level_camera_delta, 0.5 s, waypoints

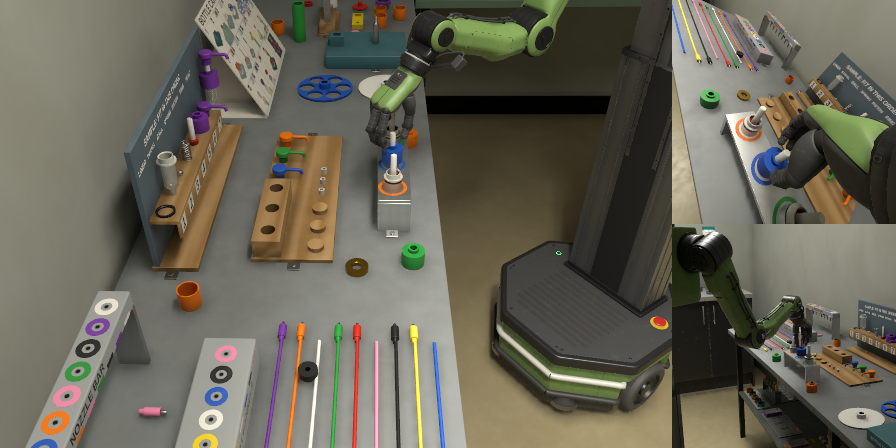R 98 715 1183, 0 100 0, -82 0 -57, 41, tips 15 19 125, 24 75 126, 6 74 126, -10 41 66. Base. Camera 857, -2 62 78, 100 3 0

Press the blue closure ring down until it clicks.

R500500500500500500467t501525494i499483497m500483496r500500499 B500500500
